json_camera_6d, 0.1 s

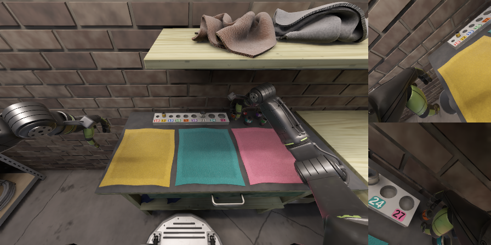R 272 -44 666, -1 71 71, 0 -71 71, 42, tips 15 18 124, 24 75 125, 6 75 125, -10 40 66, -21 39 60. L -329 58 489, -1 71 71, 0 71 -71, 60, tips 15 -9 124, 24 -84 125, 6 -84 125, -10 -40 66, -22 -39 60. Base. Head 0 45. Camera 1275, 0 -71 -71
{"right": {"position": [0.272, -0.044, 0.666], "rotation": [-1.000, -0.009, -0.002, 0.005, -0.707, 0.707], "gripper": 0.042, "thumb": [0.015, 0.018, 0.124], "index": [0.024, 0.075, 0.125], "middle": [0.006, 0.075, 0.125], "ring": [-0.010, 0.040, 0.066], "little": [-0.021, 0.039, 0.060]}, "left": {"position": [-0.329, 0.058, 0.489], "rotation": [1.000, 0.009, 0.002, -0.005, 0.708, -0.706], "gripper": 0.060, "thumb": [0.015, -0.009, 0.124], "index": [0.024, -0.084, 0.125], "middle": [0.006, -0.084, 0.125], "ring": [-0.010, -0.040, 0.066], "little": [-0.022, -0.039, 0.060]}, "base": [0.000, 0.000, 0.000], "head": [-0.001, 0.786]}

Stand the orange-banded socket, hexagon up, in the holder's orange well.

{"right": {"position": [0.272, -0.044, 0.666], "rotation": [-1.000, -0.009, -0.002, 0.005, -0.707, 0.707], "gripper": 0.034, "thumb": [0.015, 0.022, 0.124], "index": [0.024, 0.070, 0.125], "middle": [0.006, 0.070, 0.125], "ring": [-0.010, 0.040, 0.066], "little": [-0.021, 0.039, 0.059]}, "left": {"position": [-0.329, 0.058, 0.489], "rotation": [1.000, 0.009, 0.003, -0.005, 0.708, -0.706], "gripper": 0.060, "thumb": [0.015, -0.009, 0.124], "index": [0.024, -0.084, 0.125], "middle": [0.006, -0.084, 0.125], "ring": [-0.010, -0.040, 0.066], "little": [-0.021, -0.039, 0.060]}, "base": [0.000, 0.000, 0.000], "head": [-0.003, 0.785]}
